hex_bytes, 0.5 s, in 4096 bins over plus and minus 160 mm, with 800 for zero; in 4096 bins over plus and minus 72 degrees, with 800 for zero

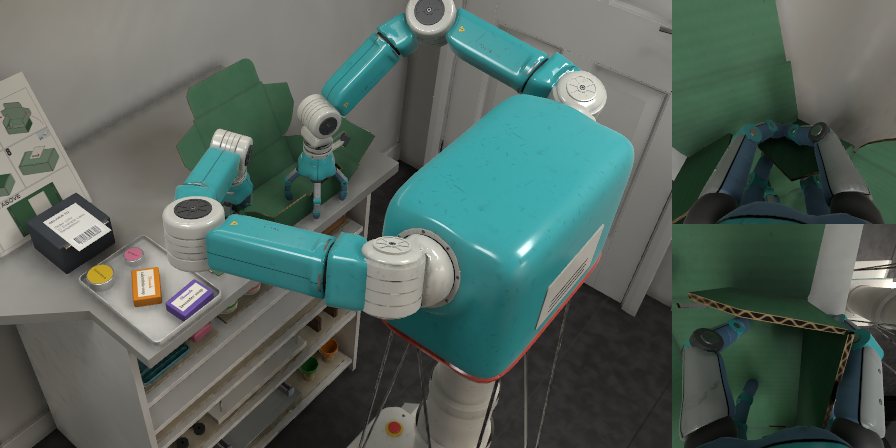R -6 1151 1260, -2 100 1, 6 1 -100, 97, tips 0 -55 123, 57 0 123, 0 56 123, -55 0 123. L -180 1133 1201, -7 95 30, -99 -11 13, 0, tips 0 8 121, 7 0 121, 0 -6 122, -6 0 122. Base. Camera 1164, 2 70 71, 100 -3 0

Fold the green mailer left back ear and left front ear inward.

8008008008008008003A880080080080080080080080080080080080082678683C62B7247E0FF0800800800800800800800800800800800800800800800
